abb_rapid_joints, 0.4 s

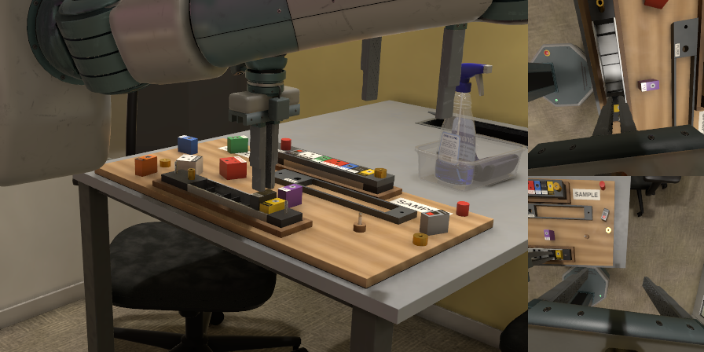R joints 113 59 -93 121 -71 98 -117, 483 -310 289, 0 0 -100, 0 -100 0, 128. L joints 87 16 -94 116 85 -87 17, 464 -13 88, 0 0 -100, 99 11 0, 13. Torso joints 631. Camera -299 -988 497, 59 75 -30, 79 -61 2
T_ROB_R: MoveAbsJ [112.6,58.9,-92.5,120.8,-71.4,98.4,-117.0], vmax, fine, tool0;
T_ROB_R: g_MoveTo 128.0;
T_ROB_L: MoveAbsJ [87.0,15.7,-94.5,116.3,84.7,-86.6,17.1], vmax, fine, tool0;
T_ROB_L: g_MoveTo 12.8;
Set_torso [630.7];

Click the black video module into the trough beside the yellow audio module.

T_ROB_R: MoveAbsJ [112.5,58.9,-92.6,120.6,-71.5,98.4,-117.1], vmax, fine, tool0;
T_ROB_L: MoveAbsJ [85.4,15.7,-95.7,115.7,82.7,-85.8,16.7], vmax, fine, tool0;
